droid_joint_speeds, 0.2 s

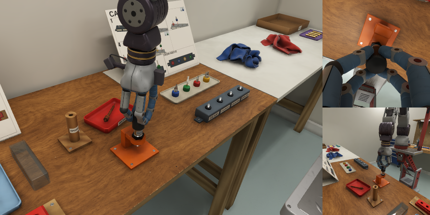R joints -23 38 116 0 25 88, 644 192 132, 1 0 -100, 42 -91 0, 6, tips 19 -11 146, 18 11 146, -18 7 145, -18 -7 145. Torso joints 554. Camera 272 513 500, 56 -60 -57, -69 -72 8

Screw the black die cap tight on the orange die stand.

[0.00, 0.00, 0.00, 0.00, 0.01, 2.07, 1.00, 0.000, 0.000, 0.000, 0.003, -0.004, -0.005, 0.005, 0.003, 0.005, 0.005, -0.003, 0.004, 0.000]
